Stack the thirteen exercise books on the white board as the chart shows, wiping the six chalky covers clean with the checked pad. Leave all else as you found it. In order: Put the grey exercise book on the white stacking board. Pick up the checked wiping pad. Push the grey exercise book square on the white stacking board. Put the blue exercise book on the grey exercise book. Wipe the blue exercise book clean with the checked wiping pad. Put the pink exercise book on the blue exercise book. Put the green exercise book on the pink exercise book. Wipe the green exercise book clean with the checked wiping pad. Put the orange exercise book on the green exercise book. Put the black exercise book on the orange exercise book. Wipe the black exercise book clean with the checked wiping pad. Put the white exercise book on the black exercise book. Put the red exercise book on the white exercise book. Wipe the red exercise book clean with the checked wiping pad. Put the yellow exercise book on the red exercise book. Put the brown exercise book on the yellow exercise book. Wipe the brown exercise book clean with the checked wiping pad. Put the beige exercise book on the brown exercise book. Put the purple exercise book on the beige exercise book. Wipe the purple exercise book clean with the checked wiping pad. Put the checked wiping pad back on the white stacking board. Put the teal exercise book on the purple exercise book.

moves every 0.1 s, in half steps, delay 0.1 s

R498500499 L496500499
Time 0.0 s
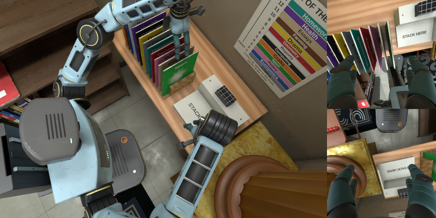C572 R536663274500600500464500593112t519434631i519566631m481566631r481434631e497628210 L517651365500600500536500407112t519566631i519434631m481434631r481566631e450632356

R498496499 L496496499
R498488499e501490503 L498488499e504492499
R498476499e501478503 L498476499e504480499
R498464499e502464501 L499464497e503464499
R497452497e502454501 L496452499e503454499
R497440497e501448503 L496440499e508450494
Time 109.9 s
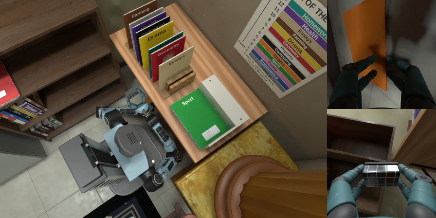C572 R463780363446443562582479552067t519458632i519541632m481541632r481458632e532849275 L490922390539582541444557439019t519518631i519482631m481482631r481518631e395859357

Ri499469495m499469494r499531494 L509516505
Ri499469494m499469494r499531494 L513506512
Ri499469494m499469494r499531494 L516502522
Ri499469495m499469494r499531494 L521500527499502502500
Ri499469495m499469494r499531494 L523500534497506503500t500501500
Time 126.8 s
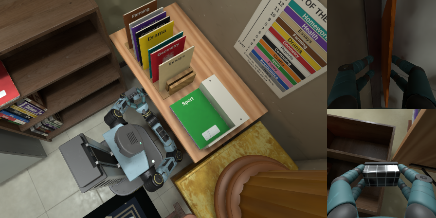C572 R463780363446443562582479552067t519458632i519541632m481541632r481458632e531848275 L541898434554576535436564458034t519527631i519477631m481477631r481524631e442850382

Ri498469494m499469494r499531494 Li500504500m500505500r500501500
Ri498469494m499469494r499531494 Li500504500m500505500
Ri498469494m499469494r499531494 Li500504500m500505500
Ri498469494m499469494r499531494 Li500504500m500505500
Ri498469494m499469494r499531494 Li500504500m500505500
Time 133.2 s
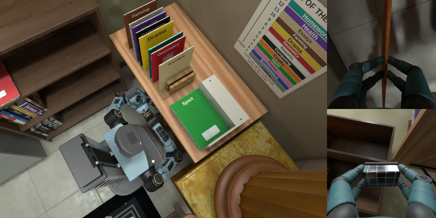C572 R463780363446443562582479552067t519458632i519541632m481541632r481458632e531849275 L510879368517598506407518469000t519516628i519500626m481500627r481516629e432849384

Ri498469494m499469494r499531494
Ri498469494m499469494r499531494 L500498500
Ri498469494m499469494r499531494
Ri498469494m499469494r499531494
Ri498469494m499469494r499531494
Ri498469494m499469494r499531494 L503500499
Ri498469494m499469494r499531494
Ri498469494m499469494r499531494
Ri498469494m499469494r499531494
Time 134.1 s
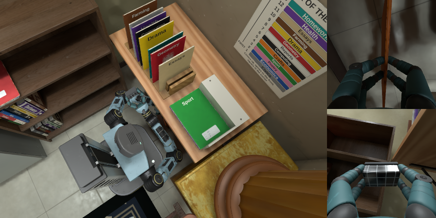C572 R463780363446443562582479552067t519458632i519541632m481541632r481458632e531848275 L510879368517598506407517469000t519516628i519500626m481500627r481516629e432849385

Ri498469494m499469494r499531494
Ri498469494m499469494r499531494
Ri498469494m499469494r499531494
Ri498469494m499469494r499531494 Lt500489496i500514491m500524481r500472484 B497499502
Ri498469494m499469494r499531494 B488496510
Ri498469494m499469494r499531494 B474491522
Ri498469494m499469494r499531494 B461486534
Ri498469494m499469494r499531494 B450482543
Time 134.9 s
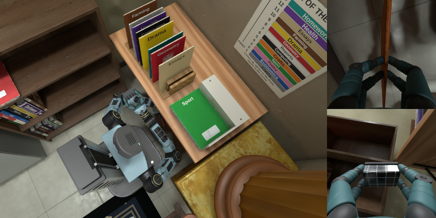C572 R457780360444443561581479555067t519458632i519541632m481541632r481458632e528848273 L505879366516599506408517466000t519516628i519500626m481500627r481516629e426849380

Ri498469494m499469494r499531494 L499496497 B444481547
Ri498469494m499469494r499531494 B443481548
Ri498469494m499469494r499531494 B447482546
Ri498469494m499469494r499531494 B454484540
Ri498469494m499469494r499531494 B465488530
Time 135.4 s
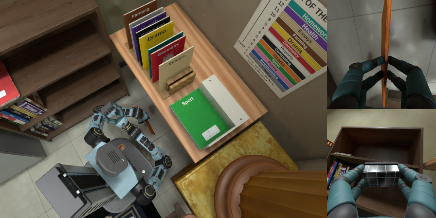C572 R426779335435443550571479568067t519458632i519541632m481541632r481458632e511849261 L472879349515598509415518451000t519516628i519500626m481500627r481516629e392849350

Ri498469494m499469494r499531494 B478493519
Ri498469494m499469494r499531494
Ri498469494m499469494r499531494
Ri498469494m499469494r499531494
Ri498469494m499469494r499531494
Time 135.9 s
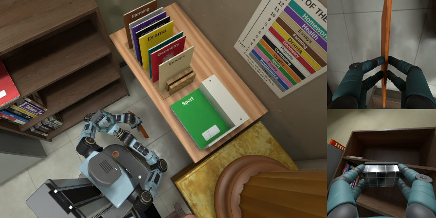C572 R416780325432443546566479572067t519458632i519541632m481541632r481458632e505849256 L461879342514598510418517446000t519516628i519500626m481500627r481516629e381849337

Ri498469494m499469494r499531494
Ri498469494m499469494r499531494
Ri498469494m499469494r499531494
Ri498469494m499469494r499531494
Ri498469494m499469494r499531494
Ri498469494m499469494r499531494
Ri498469494m499469494r499531494
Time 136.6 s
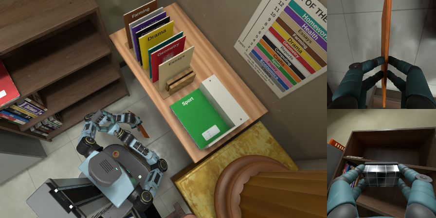C572 R416780325432443546566479572067t519458632i519541632m481541632r481458632e505849256 L461879342515598510418518446000t519516628i519500626m481500627r481516629e381849337

Ri498469494m499469494r499531494
Ri498469494m499469494r499531494
Ri498469494m499469494r499531494
R501496498i498469494m499469494r499531494 L500496500
R501490498i498469494m499469494r499531494e503482505 L500488500e496490499
R499480497i498469494m499469494r499531494e503474505 L501480498e496480499
R499472496i498469494m499469494r499531494e503464503 L501470498e496470499
R499464496i498469494m499469494r499531494e503456503 L501464498e494464498
R499456496i498469494m499469494r499531494e503448503 L501456498e495456496
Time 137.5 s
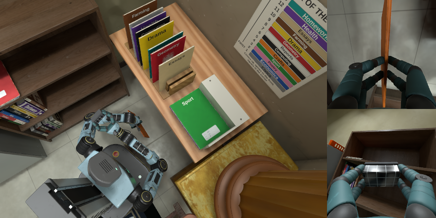C572 R416776325432443546566479572067t519458632i519541632m481541632r481458632e505845257 L461875342515598510418518446000t519516628i519500626m481500627r481516629e381845338

R499448497i498469494m499469494r499531494e503440505 L501448498e497448497
R499440497i498469494m499469494r499531494e503436505 L501440498e496444499
R499434497i498469494m499469494r499531494e500434508 L500432500i500513492e497442501
R501432496i498469494m499469494r499531494e498436508 L500430500e499442502
R499438496i498469494m499469494r499531494e500438506 L501436498e497444501
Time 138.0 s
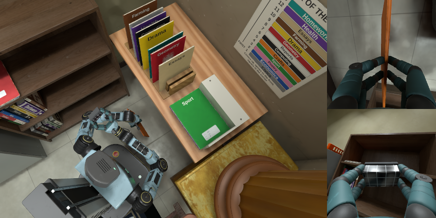C572 R416765325432443546566479572067t519458632i519541632m481541632r481458632e504834257 L461864342515598510418518446000t519516628i519500626m481500627r481516629e382834338

R499442496i498469494m499469494r499531494e503438505 L501442498e496446499
R499446496i498469494m499469494r499531494e503438505 L501446498e494446498
R499446496i498469494m499469494r499531494e505436506 L501446498e494446498
R499444496i498469494m499469494r499531494e505436506 L501444498e496444499
R499444496i498469494m499469494r499531494e502434507 L501442498e496444499
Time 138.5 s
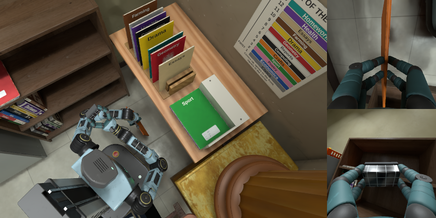C572 R416754325432443546566479572067t519458632i519541632m481541632r481458632e504825257 L461853342515598510418518446000t519516628i519500626m481500627r481516629e382825338

R499444496i498469494m499469494r499531494e505434506 L501444498e494444498
R499444496i498469494m499469494r499531494e505434506 L500442500e494444498
R499446496i498469494m499469494r499531494e505434506 L500444500e494444498
R499444497i498469494m499469494r499531494e504434508 L499442497e496444499
R499444497i498469494m499469494r499531494e504434508 L499444497e496444501
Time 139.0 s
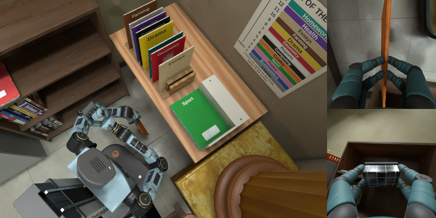C572 R416741325432443546566479572067t519458632i519541632m481541632r481458632e504812257 L461840342515598510418518446000t519516628i519500626m481500627r481516629e382811338

R499444496i498469494m499469494r499531494e504436508 L501444498e496444501
R499446496i498469494m499469494r499531494e504436508 L501446498e496446499
R499448496i498469494m499469494r499531494e505436506 L501446498e496446499
R499448496i498469494m499469494r499531494e505434506 L501446498e494446498
R499444496i498469494m499469494r499531494e504434508 L501444498e494444498
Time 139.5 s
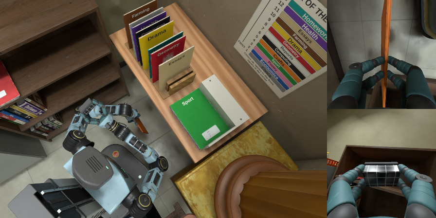C572 R416730325432443546566479572067t519458632i519541632m481541632r481458632e504801257 L461829342514598510418517446000t519516628i519500626m481500627r481516629e382800338

R499444496i498469494m499469494r499531494e504434508 L501444498e494444498
R499444496i498469494m499469494r499531494e504434508 L501444498e494444498
R499444496i498469494m499469494r499531494e504432508 L501442498e496442501
R499446496i498469494m499469494r499531494e504432508 L501444498e494442500
R499444496i498469494m499469494r499531494e504432508 L499442497e494442500
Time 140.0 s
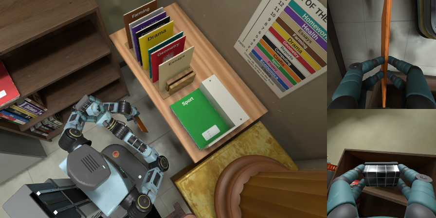C572 R416720325432443546566479572067t519458632i519541632m481541632r481458632e504792257 L461819342515598510418518446000t519516628i519500626m481500627r481516629e382791338

R499446496i498469494m499469494r499531494e504432508 L499446497e494444498
R499444496i498469494m499469494r499531494e504432508 L501444498e494444498
R499444496i498469494m499469494r499531494e504432508 L501444498e496442499
R499444496i498469494m499469494r499531494e504432508 L501444498e496442501
R499446496i498469494m499469494r499531494e504432508 L501444496i500513493r500471483e494442500
